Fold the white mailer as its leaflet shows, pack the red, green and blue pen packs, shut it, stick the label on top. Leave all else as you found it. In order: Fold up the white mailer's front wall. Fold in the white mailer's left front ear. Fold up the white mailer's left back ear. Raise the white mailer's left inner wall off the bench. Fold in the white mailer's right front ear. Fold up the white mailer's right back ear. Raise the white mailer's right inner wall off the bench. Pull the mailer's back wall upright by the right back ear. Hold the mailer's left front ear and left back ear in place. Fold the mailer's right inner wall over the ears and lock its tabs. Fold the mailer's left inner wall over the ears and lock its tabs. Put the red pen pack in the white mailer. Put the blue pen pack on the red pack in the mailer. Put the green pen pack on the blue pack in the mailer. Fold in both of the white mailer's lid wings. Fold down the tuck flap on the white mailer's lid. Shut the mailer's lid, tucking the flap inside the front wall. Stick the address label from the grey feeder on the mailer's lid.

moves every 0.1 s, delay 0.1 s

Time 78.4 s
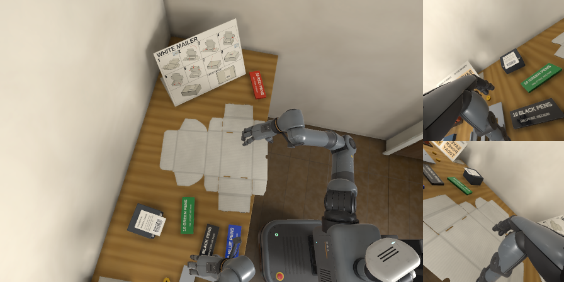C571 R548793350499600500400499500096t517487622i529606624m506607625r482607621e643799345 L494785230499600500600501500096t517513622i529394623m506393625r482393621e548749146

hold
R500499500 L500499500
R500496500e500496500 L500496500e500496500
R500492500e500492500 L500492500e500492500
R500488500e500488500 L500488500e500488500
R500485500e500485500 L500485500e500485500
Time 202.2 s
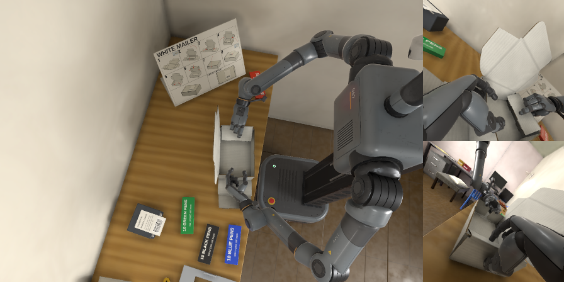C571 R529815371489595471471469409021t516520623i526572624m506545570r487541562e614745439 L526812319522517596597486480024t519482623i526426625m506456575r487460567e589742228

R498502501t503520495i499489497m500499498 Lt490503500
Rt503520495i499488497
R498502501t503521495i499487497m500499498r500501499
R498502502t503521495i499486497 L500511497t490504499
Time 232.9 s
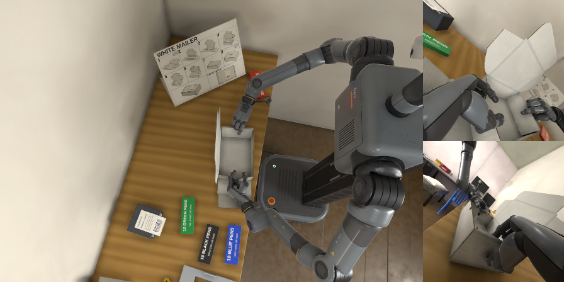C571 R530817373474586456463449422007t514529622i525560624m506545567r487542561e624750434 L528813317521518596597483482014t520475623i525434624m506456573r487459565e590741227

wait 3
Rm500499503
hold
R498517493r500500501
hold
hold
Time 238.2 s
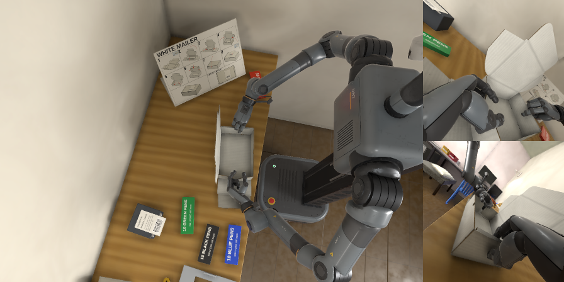C571 R530816374476592471461463416000t515537623i524554624m506546565r486542557e624745439 L527813317520517596597483483014t520476623i525435624m506456573r487459565e590741227

R500510500t505523491i499482491m500499498
R500512500501500499500t504522492i498483492
R500514499501500499500t504520492
R500515499502499498500t504520493i499484493
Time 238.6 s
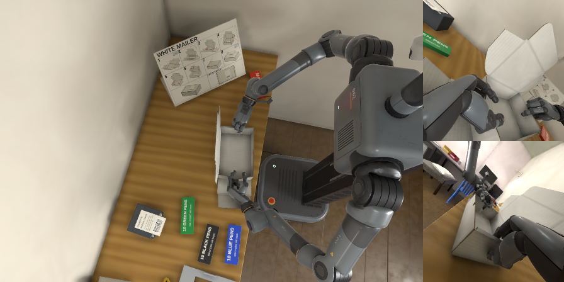C571 R530817374476593471461464415000t515536623i524555624m506546565r486543557e623745440 L527813317520517596597483483014t520476623i525435624m506456573r487459565e590741227

R500517499t504519493
Ri499485493
R500517500
hold
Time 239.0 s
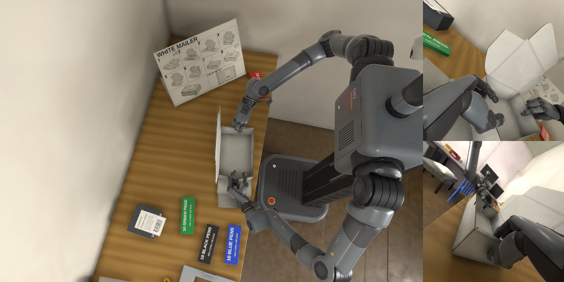C571 R530817374475593473462465414000t515536623i524555624m506547564r486543557e622745440 L528813317521517596597482482014t520475623i525434624m506456573r487459565e590741227

Rt503518494
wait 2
R500514500t505527488i498477487m500498500r500499500 L498495499t496504500i500494500r500501501
R500512500t506536481i497469480 L498482499500500499500t497506501i501492501m500500501
R500511500t507536481 L498473501t498509500i501492500m500500502r500500501
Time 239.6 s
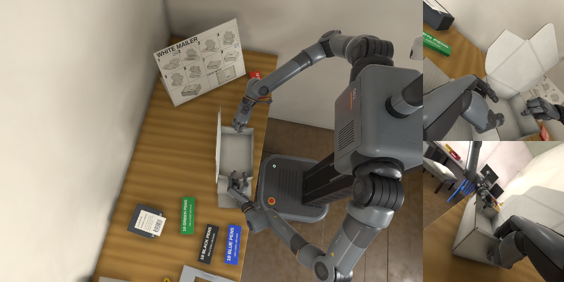C571 R530817374476593473462465414000t515536623i524555624m506546564r486543557e623745440 L528812316521518596597481483016t519476623i525431624m506456573r487459565e590741226

Rt507536481i497468480m500499499 L498471500499501502500t500507500i501493500r500500501
L496473497492508510500
Rr500501500 L493476492485516518500t500502500
L492477490482519522500
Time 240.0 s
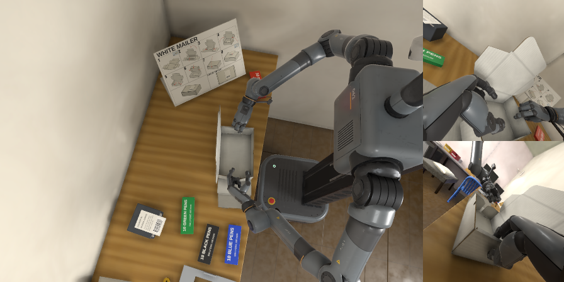C571 R530817374476593473462465415000t515537623i524554624m506546565r486542557e623745440 L528800316524524594597487479029t517484623i526422625m506456575r487460566e591733220

L493477490482520523500
L494477490482520522500
L494479490482520522500
L495487488482519521500
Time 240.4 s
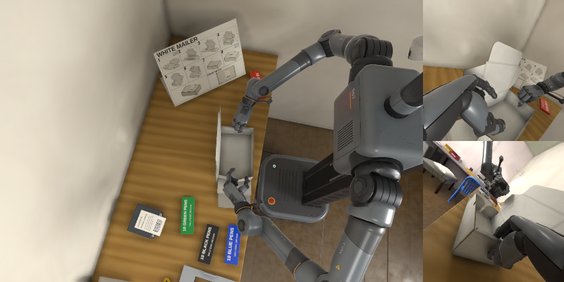C571 R530817374476593473461465415000t515537623i524554624m506547564r486543557e623745440 L526791311534558574587509452030t517485623i526422625m506456575r487460567e582716214

L497494485483518521500
L498498483483518520500
L498499483483518520500
L498499483483518520500
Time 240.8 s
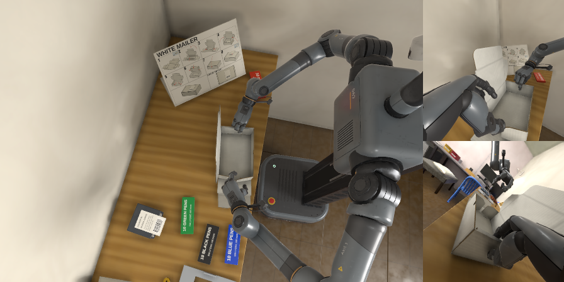C571 R530817374476593473461465415000t515537623i524554624m506547564r486543557e623745440 L525787304527585546566518427030t517485623i526422625m506456575r487460567e578703213

L499500483483518520500
L499500483483518520500
L499501484484517518500
L499501490490511511500
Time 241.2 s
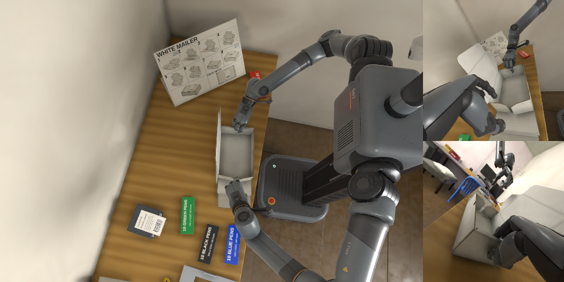C571 R530817374476593473461465415000t515537623i524554624m506547564r486543557e623745440 L524787295506598517538513409030t517485623i526422625m506456575r487460567e577694212

hold
hold
hold
L498501501500500500500
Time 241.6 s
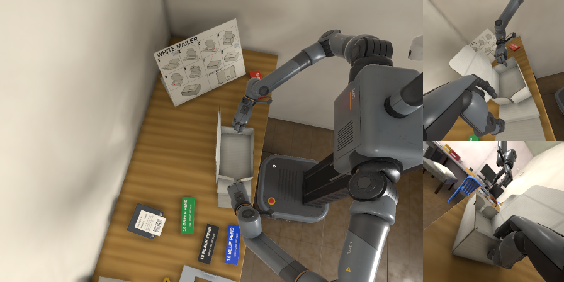C571 R530817374476593473461465415000t515537623i524554624m506547564r486543557e623745440 L524787292497600508528508404030t517485623i526422625m506456575r487460567e577691212

L498503499501498499500
L499512489504486495500
L499522479507473491500
L501527472509467489500
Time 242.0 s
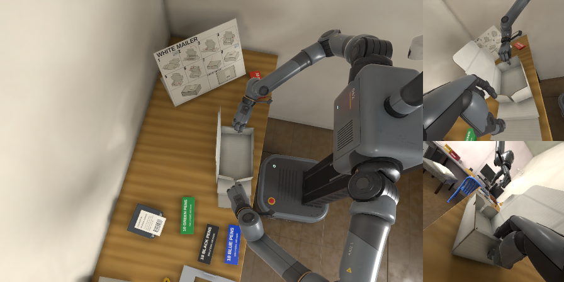C571 R530817374476593473461465415000t515537623i524554624m506547564r486543557e623745440 L524790289501599512541511410030t517485623i526422625m506456575r487460567e579692212

L502528470509466489500
L503529470508467489500
L503530470508467490500
L504530468508466490500
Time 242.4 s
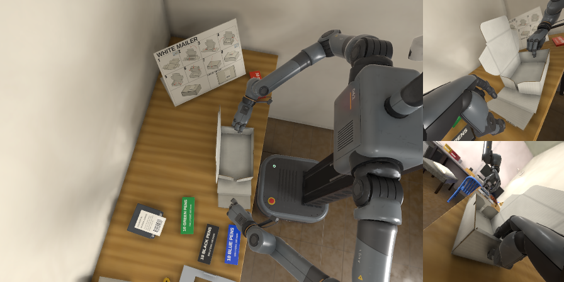C571 R530817374476593473461465415000t515537623i524554624m506547564r486543557e623745440 L526803276508595530584510447030t517485623i526422625m506456575r487460567e597705207

L506531468508467489500
L504531483509476492500
L501531500509486497500
L499531510508491499500
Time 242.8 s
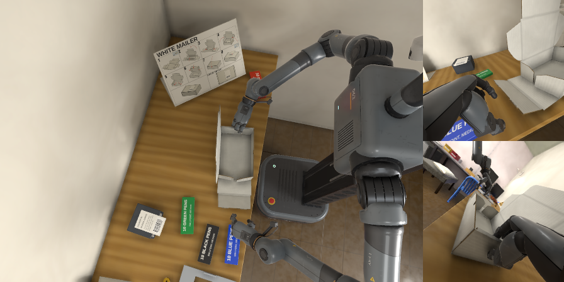C571 R530817374476593473461465415000t515537623i524554624m506547564r486543557e623745440 L529814268506590543598504479030t517485623i526422625m506456575r487460567e609715209

L499529513508493499500
L499521518506495500500
L499512524504497502500
L500496527504500510500
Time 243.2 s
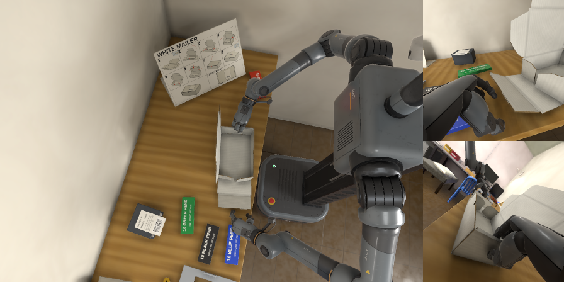C571 R530817374476593473461465415000t515537623i524554624m506547564r486543557e623745440 L529824275502585553599506488030t517485623i526422625m506456575r487460567e614730215

L501482526504502519500
L504479527505500526500
L505482529507498531500
L504487528507495528500
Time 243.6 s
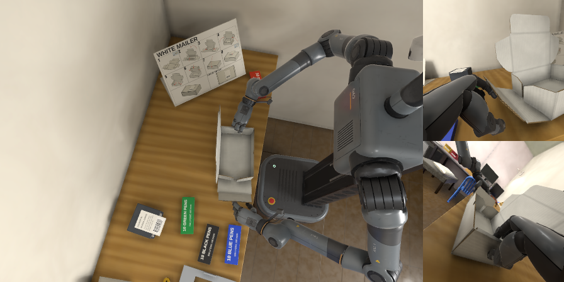C571 R530817374476593473461465414000t515537623i524554624m506547564r486543557e623745440 L530817286477577559593536489030t517485623i526421625m506456575r487460567e630742228

L503492526507493522500i500501501
L503494525507493518500
L503495526506493516500
L501492529502490506500
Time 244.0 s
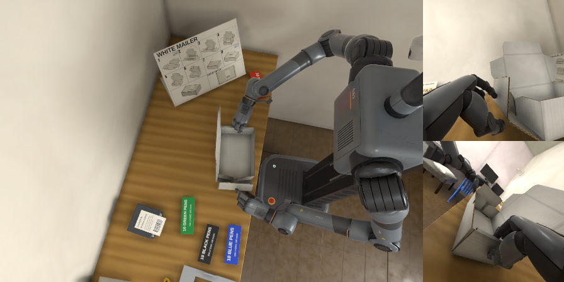C571 R530817374476593473461465415000t515537623i524554624m506546564r486543557e623745440 L531813297449559562577564503030t517485623i526421625m506456575r487460567e644753252

L499488530497488494500
L497489524494499493500
L497493518494513498500i500501499
L497497514494521500500i500500499
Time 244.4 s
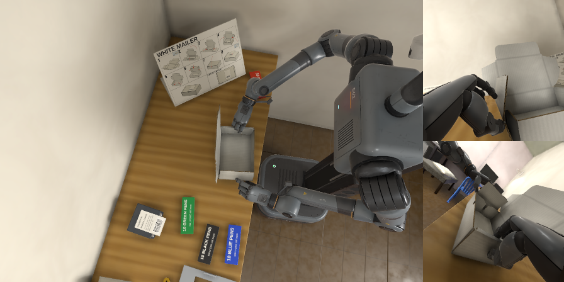C571 R530817374476593472461465415000t515537622i524554624m506547564r486543557e623745440 L532809308446563556578562504030t516485623i526422626m506456575r487460567e651753267

L497498513494522500500
L496499512493522499500i500499500
L496501510491522497500
L495502509490522495500
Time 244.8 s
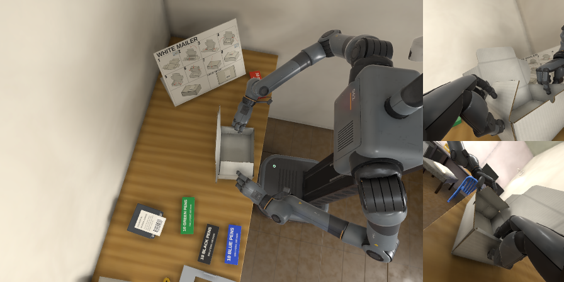C571 R530817374476593473461465414000t515537623i524554624m506547564r486543557e623745440 L531808313466570563575561473030t516486623i526422625m506456575r487460567e638752245

L495503508490521494500
L495503506488516495500
L495503506486510497500t502500500
L495503507485507498500
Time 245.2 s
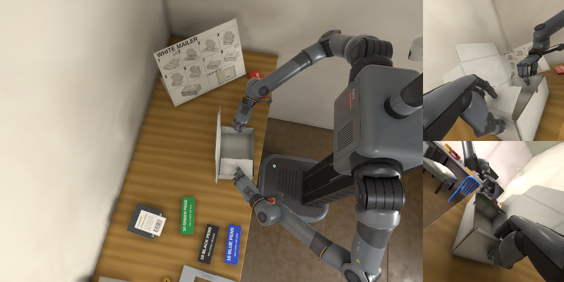C571 R530817374476593473461465414000t515537623i524554624m506547564r486543557e623745440 L531808315487582556567549445031t517486623i526421625m506456575r487460567e614744226

L495504507484506498500
L492505508480506497500i500501501
L489506509475506497500e429466495
L487507508471506497500e426466506
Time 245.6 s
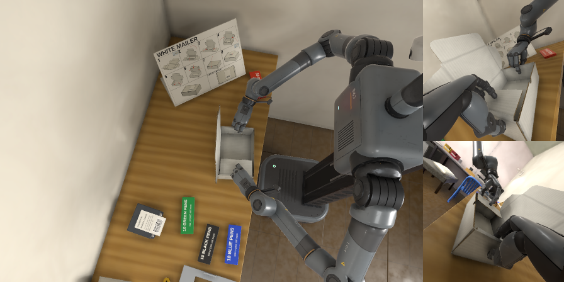C571 R530817374476593473461465415000t515537623i524554624m506547564r486543557e623745440 L529810317494594533563530428032t518488623i526421625m506456575r487460567e595735220

L489508507470507497500t500497501i500501500e434473516
L493506504480505498500t499496501
L497503502492503498500
L499501500498501499500
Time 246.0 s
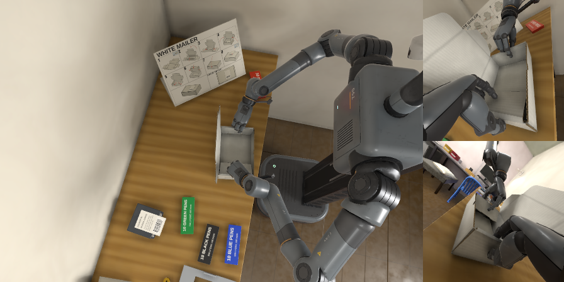C571 R530817374476593473461465415000t515537622i524554624m506547564r486543557e623745440 L526812319498600500557502418030t517485624i526422625m506456575r487460567e570724224

Lt500498499
Lt500499499i500501499
hold
L498502501500501499500i500504500
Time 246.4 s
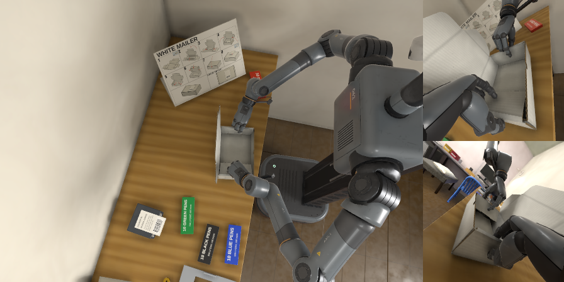C571 R530817374476593473461465415000t515537623i524554624m506547564r486543557e623745440 L526812318498600500557501418030t517485624i526421625m506456575r487460567e569723224

L498504502496510498500i500505500
L498507503491520496500
L497508503489525495500i500505500
L497508503489526495500i500505500
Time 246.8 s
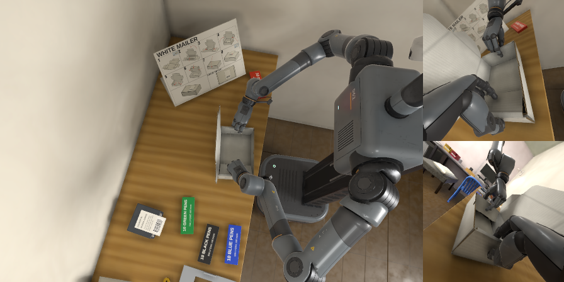C571 R530817374476593473461465414000t515537623i524554624m506547564r486543557e623745440 L526813319500600492540493409028t517485623i526425625m506456575r487460567e562719228

L498507503489526495500t500496500
L498507502489525495500t500493500i499505499m500500498r500500499
L498507499491517497500t500492500i499506499r500500498
L499508498493507498500t500493499i499506499m500500498e487490520
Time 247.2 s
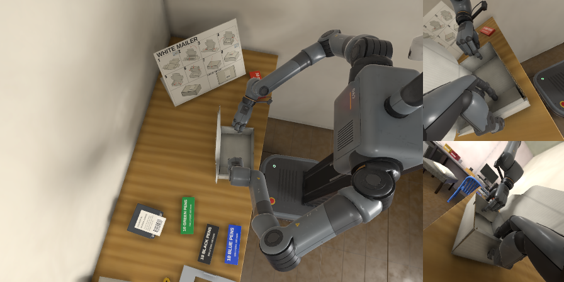C571 R530817374476593473461465415000t515537623i524554624m506547564r486543557e623745440 L526816320500597477504477403023t517481624i526429625m506456574r487460566e544704243

L499508498494503499500t500493499i500507499m500500498r500500498
L499508498494502500500t500493499i499508499
L499509499494501500500t500493499i499508498m500500498
L500509499495501499500t500492499i499508498r500499499
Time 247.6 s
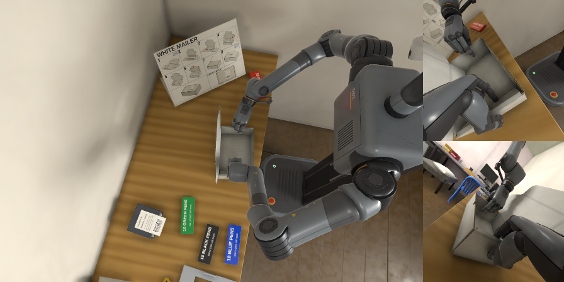C571 R530817374476593473461465415000t515537623i524554624m506547564r486543557e623745440 L526818319499595468499468405015t517476623i525434624m506456572r487460564e540702250

L500507498497501499500t500491498i499507498
L499506497t500489498m500500499
L499507496i499508498r500500499
L499507495t500489498i499510498
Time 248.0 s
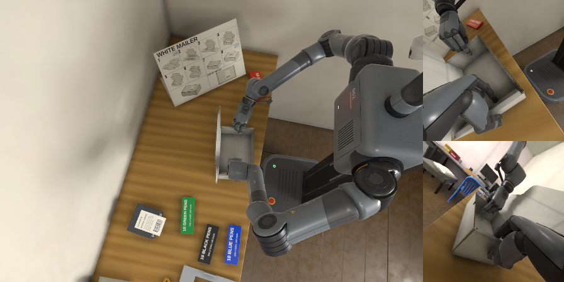C571 R530817374476593473461465415000t515537622i524554624m506547564r486543557e623745440 L526819318499594466498466406013t517475623i525436623m506456570r487459563e539702252

Lt500488497i499511497m500500499r500500499
L499507495t501487497i499512496r500500499
L499506494
Lt501486497i499514496m500500499r500500499
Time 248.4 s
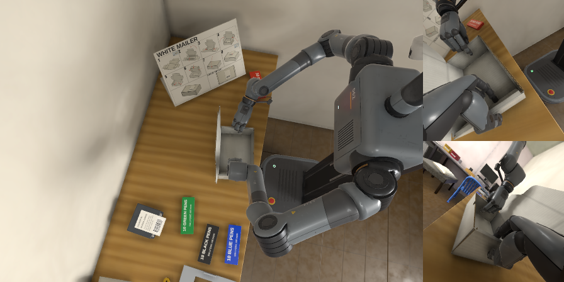C571 R530817374476593473461465415000t515537622i524554624m506547564r486543557e623745440 L526819318499594466498466406012t517473622i525435624m506456569r487459562e539702251

L499506494t501486496i499516495
Lt501485496i499517494m500500499
Lt501485496i499519494
Lt501484496m500500499r500499499
Lt501483495i499520493
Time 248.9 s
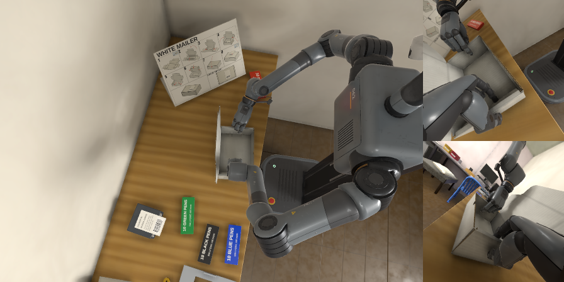C571 R530817374476593473461465415000t515537622i524554624m506547564r486543557e623745440 L526819318499594466498466406011t517472622i525434624m506456568r487458560e539702251

Lt501482495i498521492m500500499
Lt501481495i498522492r500500499
L499505495t501480494i498523491m500500499
L499504494i498524491
L499504495t501479493i498526490
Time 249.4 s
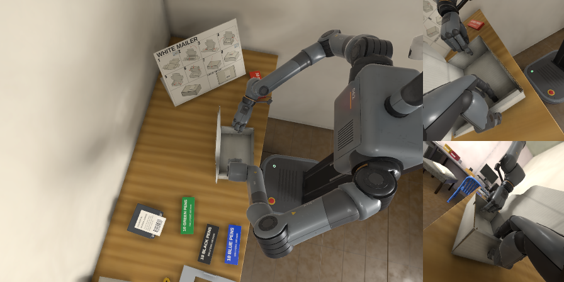C571 R530817374476593473461465415000t515537622i524554624m506547564r486543557e623745440 L526819318499594466498466406009t517471622i525434624m506456567r487458559e539702251

L499503496
L500502496t502479492i498527488m500500499r500500499
hold
L499501498t502479492i498527488
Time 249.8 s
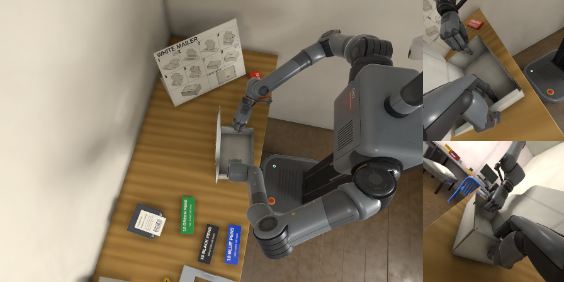C571 R530817374476593473461465415000t515537622i524554624m506547564r486543557e623745440 L526819317499594466498466406005t517468621i525437623m506456566r487458559e539702250

L499501499t502477491i497528487m500500499
Lt503476491i498527487r500499499
Lt503474490i498524488
Lt504473489i498525487m500500499
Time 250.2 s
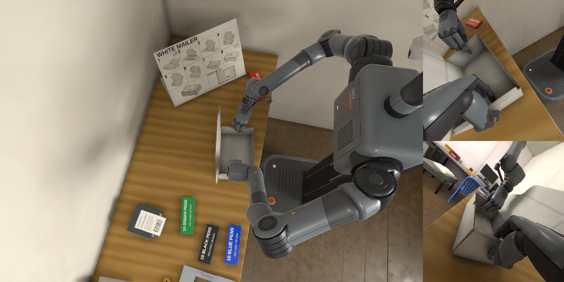C571 R530817374476593473461465415000t515537622i524554624m506547564r486543557e623745440 L526819316499593464498464407000t516465621i524444622m506455565r487458558e539702251

Lt502478492i498521490m500500498r500500499
Lt502482494i499517492
L499503500t502485495i499515494
L498505500t502486496i499513495
L498507500t501488496i499512495
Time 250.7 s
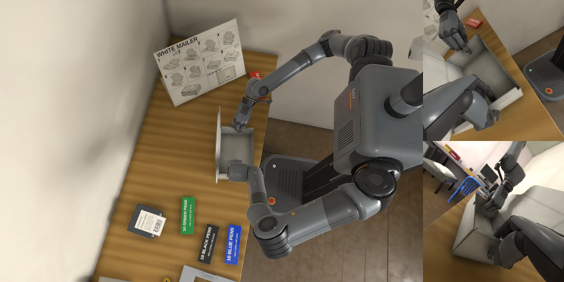C571 R530817374476593473461465415000t515537622i524554624m506547564r486543557e623745440 L526819316499594465498465406000t516465622i524444623m506454564r486457557e539702251

L499509500i499510496
L499511500t501488496
L498512500t501488497i499508497
L498513499t502488497
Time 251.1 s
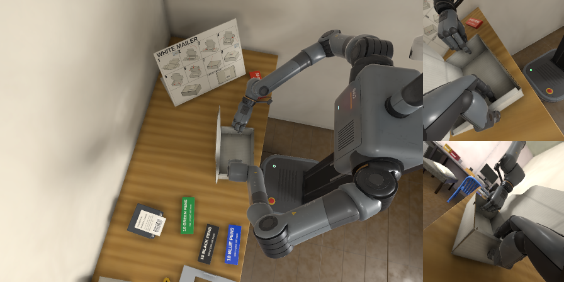C571 R530817374476593473461465415000t515537622i524554624m506547564r486543557e622745440 L526820317499594465498465406001t516467622i524446622m506455564r486457557e539703251

L499514499
L499515499
L499515498
L499515498i500503499
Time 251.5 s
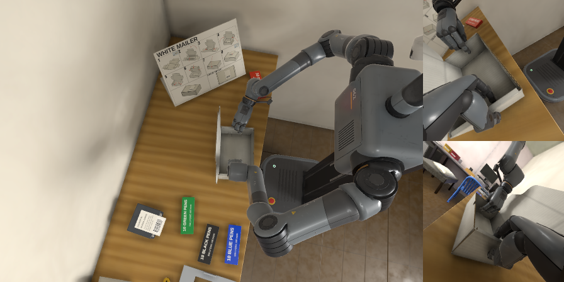C571 R530817374476593473461465415000t515537622i524554624m506547564r486543557e622745440 L526821318499594465498465406002t516470622i524449621m506455564r486457557e539704252

hold
Lt503485497
L498513497
hold
R499511500 L497512498
R491507502502501499500 L487507502499502500500
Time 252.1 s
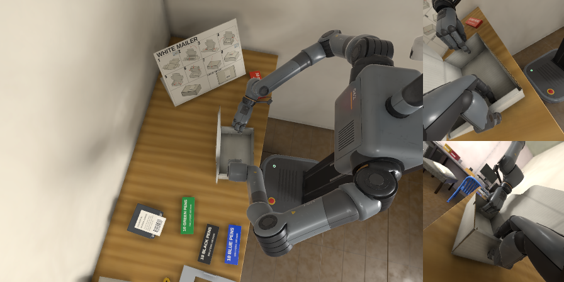C571 R530817374476593473461465415000t515537622i524554624m506547564r486543557e622745440 L526821318499594466498466406002t516471622i524450620m506455564r486457557e539704252

R481503505504502500500 L474501508500503500500
R472503509503503501500 L462500512500504501500
R471503509501503500500 L461502513499504500500e490495528
R475502508500503500500 L465502513499505500500e493500526
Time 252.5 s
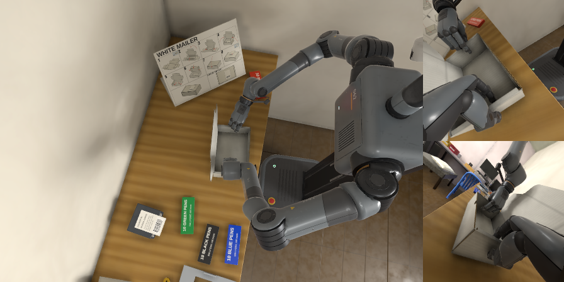C571 R524817376475594477459468415000t515537623i524554624m506546564r486543557e619745440 L518821320497594466495466406002t516469623i524448621m506455564r486457557e537702257

R477502507500503500500t506529487i498474485 L468502512500505501500t502490497e496508521
R484502504500502500500t502512496i499489495 L479502509t501496499i500502499e498507514
R492502501500501500500t500499500i500501500 L491501505499501500500t500501500i500499500
Ri500501500 L497501502t500501500
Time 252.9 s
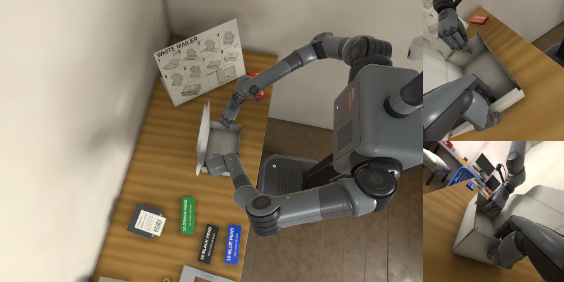C571 R516817379474594478455468417000t515536623i524554624m506546564r486543557e614746438 L506821324495594467490466406002t516470623i524448621m506455564r486457557e535703265

Rt500499500i500502500 Lt500501500i500497501
Rt500499500i500502500 Lt500501500i500497501
Rt500495500i500505500m500500502r500499501 Lt500504500i500493501m500500501r500500501
Rt501489500i501512501m500498505r500499505 Lt500507500i501487503m500501505r500501505
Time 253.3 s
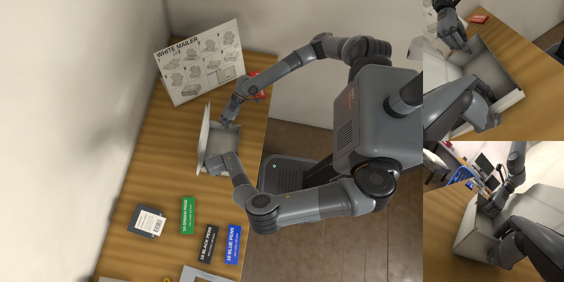C571 R515817379474594478454468417001t515534623i524557624m506545563r486543557e614746438 L505821324495594466489466407006t516473623i524446621m506455564r486457557e535703266

Rt502486500i501513501m500497508r500497507 Lt500508500i501487503m500502507r500501505
Rt502491500m500500508r500498507 Lt501506500i501490502m500501508r500501505
Rm500501508r500499505 Lt500501500i500494501m500500506r500501505
Ri500502500m500501507 Lr500501504
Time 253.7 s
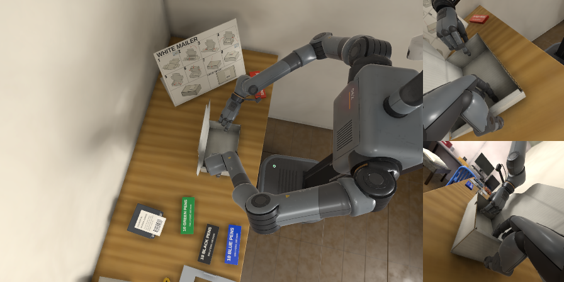C571 R515816379473594478455468417019t516521623i526570625m506542569r487540563e614746438 L505821325495594466489466407020t517481623i525432624m506457571r487459562e534703266

Rm500501508 Lt500498500m500500502r500501503
Rm500502509r500500501 Li500499500
Rm500503509
R500504497 L499500500
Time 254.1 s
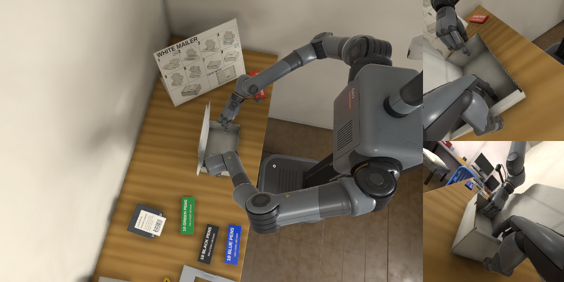C571 R515816380473594478454467417021t517520623i526572625m506542574r487540566e615746438 L505821325495594466489465407021t517480623i526429625m506456574r487460566e534703266

R499502497 L499498500
R499493495 L499486499
R498482493 L499473497
R498474494m500501500 L500464497
